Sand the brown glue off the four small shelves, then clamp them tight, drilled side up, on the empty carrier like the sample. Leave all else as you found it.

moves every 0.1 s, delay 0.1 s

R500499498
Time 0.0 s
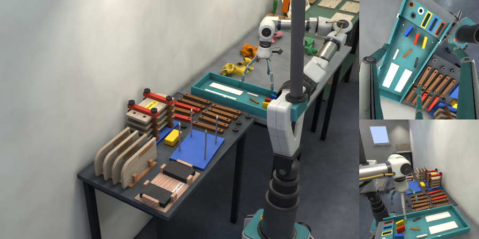C535 R609813794500600500446500416175t500404700i583548700m417548700e698738784

R500496498e502497498
R500489498e502486496
R501480498e502474494
R501472498501500501500e502467493
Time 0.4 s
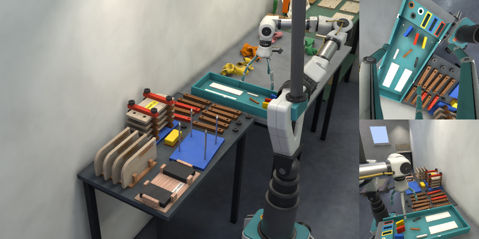C535 R609810794500600500446500416175t500404700i583548700m417548700e698733783

R500468498e502464494
R500467499e501464495
R500469499500500500500e500465497
R499471499e500467498
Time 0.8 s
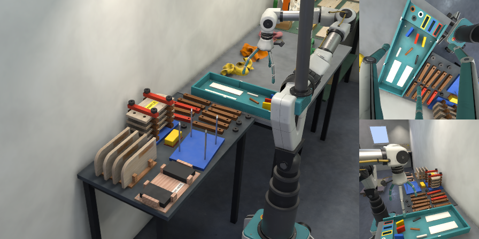C535 R610799794499600500446500416175t500404700i583548700m417548700e698720781

R499472499e499468498
R499474499e499469498
R500474499e499468497
R499478498500500500500e499468498
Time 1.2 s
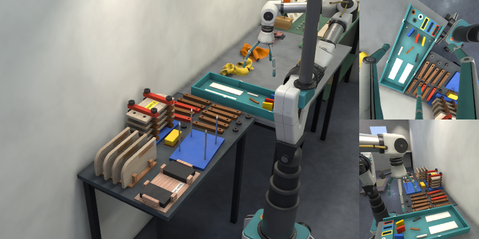C535 R609790794500600500446500416175t500404700i583548700m417548700e697707780

R499484498e498473499
Re498484499
R500497499
hold
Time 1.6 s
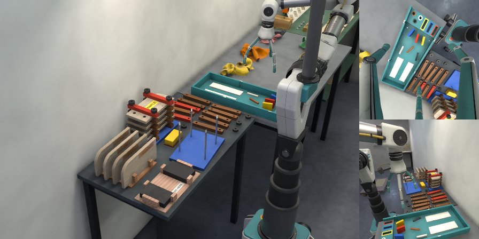C535 R609787794500600500446500416175t500404700i583548700m417548700e696699779

R500498499500500500500
hold
hold
B499499503
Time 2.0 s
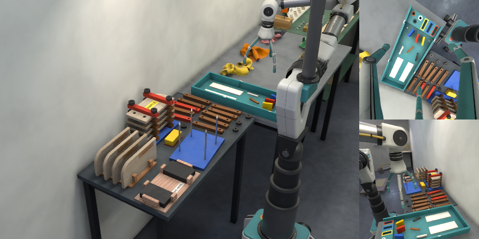C535 R609787794500600500446500416175t500404700i583548700m417548700e696699779

B494496514
B488492531
B481487547
B477483558
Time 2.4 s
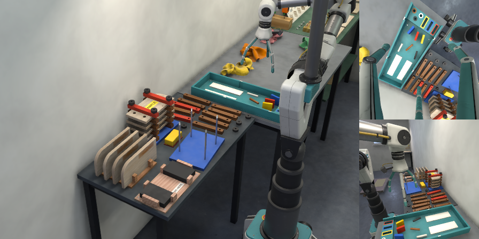C535 R604786792500600500454500411175t500404700i583548700m417548700e692700785

B474481564
B474481566
B476482563
B479484555
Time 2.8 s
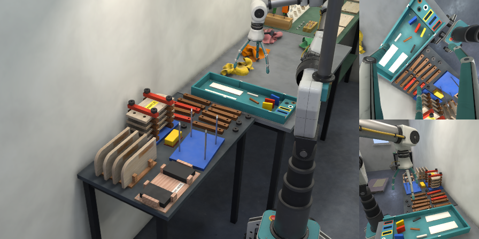C535 R593787787500600500472500404175t500404700i583548700m417548700e681700797

B483488543
B490493527
hold
hold
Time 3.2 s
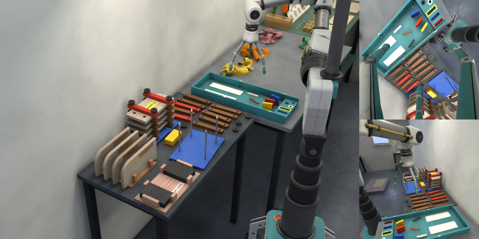C535 R589787784500600500480500402175t500404700i583548700m417548700e674699801

hold
hold
hold
hold
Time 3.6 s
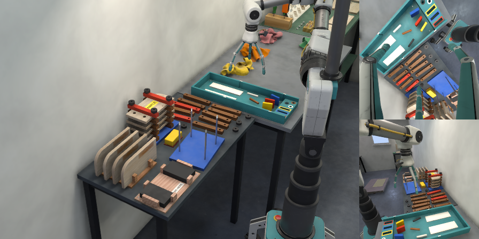C535 R588786783500600500480500402175t500404700i583548700m417548700e674699801

hold
hold
hold
hold
hold
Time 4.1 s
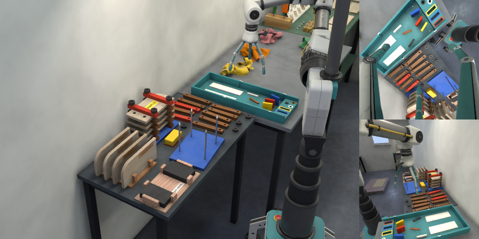C535 R588787784500600500480500402175t500404700i583548700m417548700e675699801

R501500500500499500500
R502501501499497501500
R502502503498494501500
R503504505498491502500
R503506506497488502500
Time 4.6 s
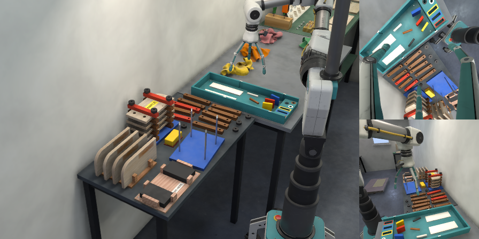C535 R589788785499600498486498401175t500404700i583548700m417548700e676702802

R502509506497485503500e512529511
R502511506496481504500e512534512
R500514506496478504500e510537513
R499516504496475505500e508538512
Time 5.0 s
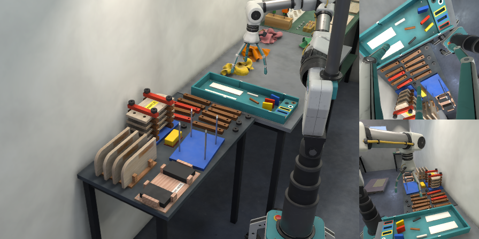C535 R589792788496600492508493401175t500404700i583548700m417548700e680713806

R496519501496472505500e504541513
R493521498495469506500e500544513
R489522495496466507500e494543512
R485523492497463507500e489542512
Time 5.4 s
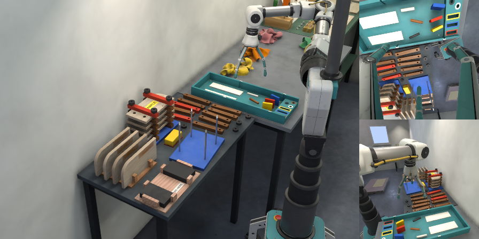C535 R587799787493599484543489410175t500404700i583548700m417548700e680728811

R482523488498460508500e483541511
R479522484498458508500e477540511
R476520481499456509500e472535509
R473517479501455509500
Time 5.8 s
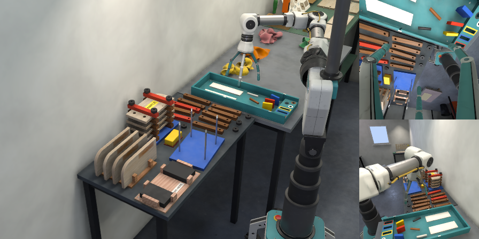C535 R580807782493597478582493443175t500404700i583548700m417548700e672742815

R472515478503454509500
R471512477504453508500
R471508478505453508500e458516503
R471505479505454507500e459503502
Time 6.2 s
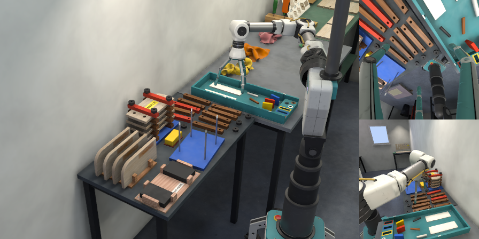C535 R570812775496597478600503495175t500404700i583548700m417548700e657752816

R472502481507456507500e460493500
R474500483508458506500e462492499
R476497485508460505500e463493497
R479496488508464504500e467491496
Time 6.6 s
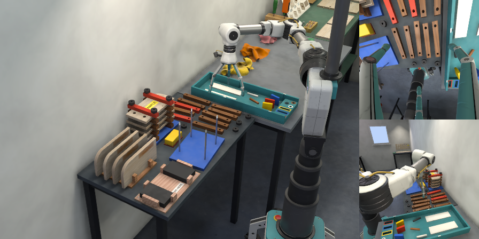C535 R560813770499599485589508546175t500404700i583548700m417548700e642750816

R482494490508467503500e472489496
R484494493509471502500e475487496
R486493495508475501500e479488496
R488493496507480501500e483489496
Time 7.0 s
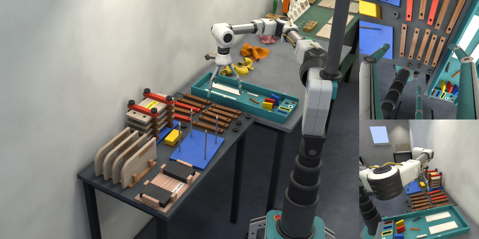C535 R554812768500600494566504575175t500404700i583548700m417548700e632745814

R491494497505484501500e488491497
R495495498504489501500e493494498
R497497498503493500500e496497499
hold
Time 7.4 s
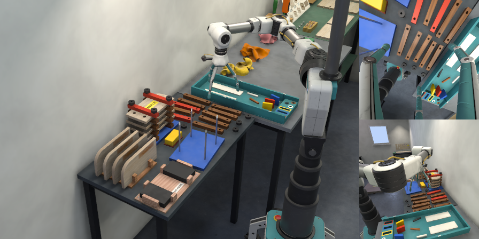C535 R551810768500600500553500585175t500404700i583548700m417548700e628743813

hold
R501499499500500500500
hold
hold
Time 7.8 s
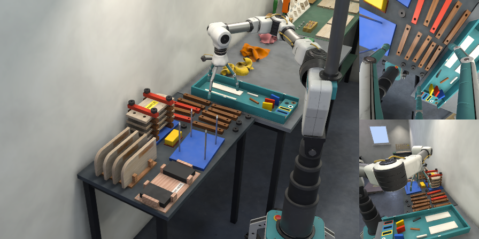C535 R551810768500600500552500585175t500404700i583548700m417548700e627742813

hold
hold
R502498498
R502497497
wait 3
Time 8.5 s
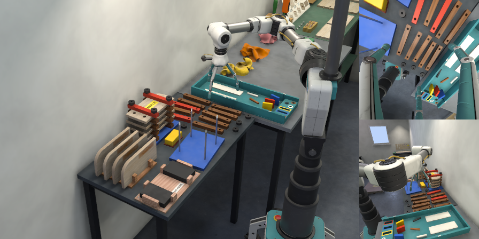C535 R552810767500600500552500585175t500404700i583548700m417548700e628742813

R500502497t500503500i498499500m502499500
R499506495t500508500i493496500m507496500
R497509493500499500500t500512500i490494500m510494500
R496511492t500511500i490495500m510494500
R495513491t500511500i491495500m509495500
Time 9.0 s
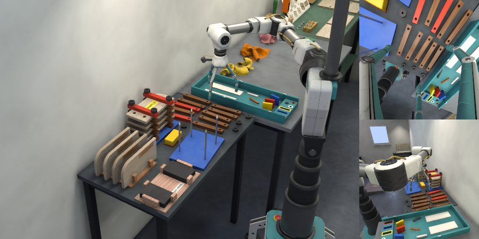C535 R551812766500600500552500586158t500415700i574543700m426543700e626743812

R495514490t500511500i490495500m510495500
R496515490500499500500t500511500i491494500m509495500
R496514490t500511500i491494500m509494500
R495514490500499501500t500511500i491494500m509494500
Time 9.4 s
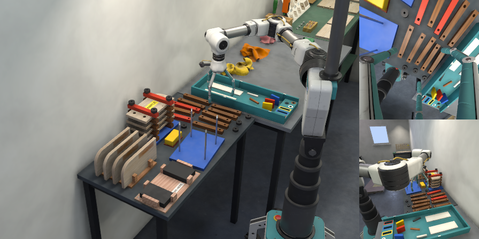C535 R549818763501600500551500586130t500429700i562536700m438536700e623745811

R495514490500499501500t500511500i490495500m510494500
R496514491t500511500i490495500m510495500
R496514491500499500500t500511500i490495500m510495500
R496514490500499500500t500511500i490494500m510494500
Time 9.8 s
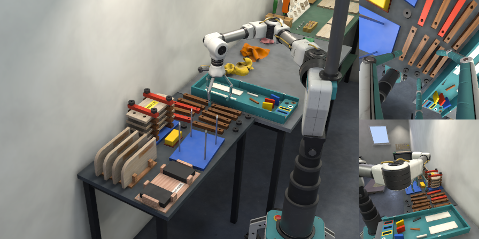C535 R547823760500600500550500587102t500444700i550529700m450529700e620747810

R496514490t500512500i490494500m510494500
R495514491t500512500i490494500m510494500
R495514491500499500500t500512500i490494500m510494500
R495515490t500512500i490494500m511494500
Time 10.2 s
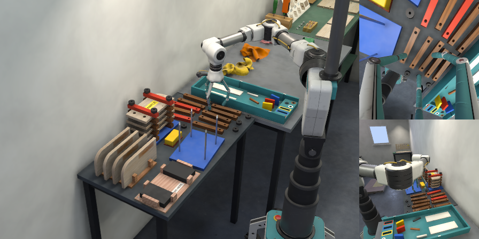C535 R545828757500600500549500587072t500459700i537522700m463521700e617749809

R495515490t500511500i489494500m511494500
R495514490500499501500t500506500i495497500m505497500
R496514490t500504500i495497500m505497500
R496514491t500504499i496497499m505497499e494503497
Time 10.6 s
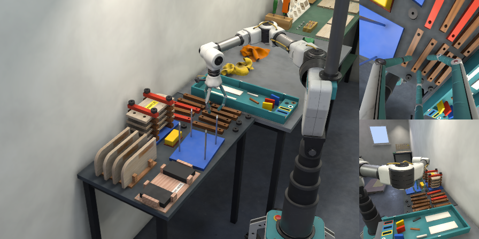C535 R543834754500600500548500588048t500471700i527516700m473515700e613751807

R495514491500499500500t500510498i488493497m512493497
R495514490t500499500i499499500m501500500
R496515490500499500500
R496514490500499501500t500495501
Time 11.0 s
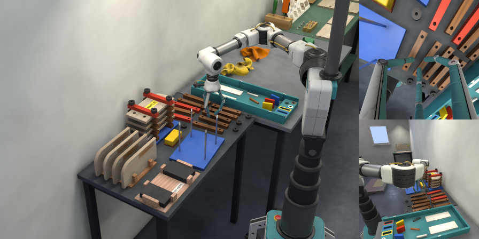C535 R542839751500600500547500588035t500476699i521512699m480512699e610752805

R496513491t500499500
R496511492m499500500
R497509494500499500500
R499506495
